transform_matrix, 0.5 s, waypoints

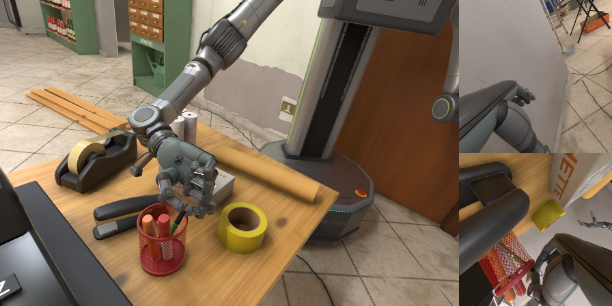R 705 -553 583, 99 5 9, -1 93 -36, 0, tips 21 43 128, 22 64 130, 8 54 74, -12 51 67, -26 50 60. L 601 266 619, 0 0 -100, -100 0 0, 114, tips 18 13 147, 25 -124 148, 5 -125 149, -15 -125 145, -33 -123 122. Camera 999 -531 875, -86 9 -51, 3 99 14
right matrix: 0.100 -0.015 0.995 0.705 -0.353 0.934 0.049 -0.553 -0.930 -0.356 0.088 0.583; gripper: 0.000; thumb: 0.021 0.043 0.128; index: 0.022 0.064 0.130; middle: 0.008 0.054 0.074; ring: -0.012 0.051 0.067; little: -0.026 0.050 0.060
left matrix: -0.001 -1.000 -0.002 0.601 -1.000 0.001 0.001 0.266 -0.001 0.002 -1.000 0.619; gripper: 0.114; thumb: 0.018 0.013 0.147; index: 0.025 -0.124 0.148; middle: 0.005 -0.125 0.149; ring: -0.015 -0.125 0.145; little: -0.033 -0.123 0.122

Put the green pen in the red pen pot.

right matrix: 0.100 -0.015 0.995 0.704 -0.370 0.928 0.051 -0.552 -0.924 -0.373 0.087 0.581; thumb: 0.022 0.049 0.125; index: 0.023 0.057 0.126; middle: 0.008 0.053 0.074
left matrix: 0.000 -1.000 -0.001 0.601 -1.000 0.000 0.000 0.266 0.000 0.001 -1.000 0.618
